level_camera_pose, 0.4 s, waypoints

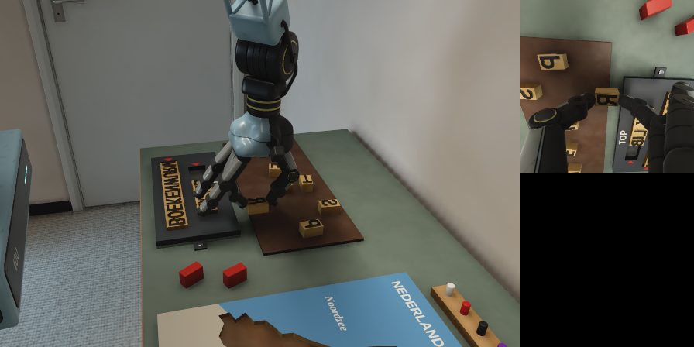R -2 471 733, -6 100 -1, -97 -6 -23, 36, tips 0 -32 176, 30 108 170, 0 28 178, -30 107 170. Camera 536, 0 50 87, 100 -1 0
R499618433494600499403494477036t500500500i500500500m500500500r500500500

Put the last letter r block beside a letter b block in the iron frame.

R484618452490600498403490476021t500503499i500506496m500495498
